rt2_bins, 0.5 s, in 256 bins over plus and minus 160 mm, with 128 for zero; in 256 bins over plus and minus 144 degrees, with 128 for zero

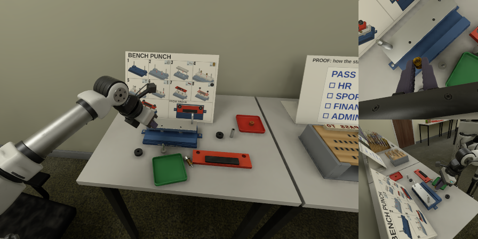R 703 142 110, 43 -28 -86, -54 -84 0, 14. Base. Head 5 40. Camera 254 7 516, 76 6 -64, 8 -100 0

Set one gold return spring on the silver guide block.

0 167 119 113 117 111 127 237 128 128 128 128 128
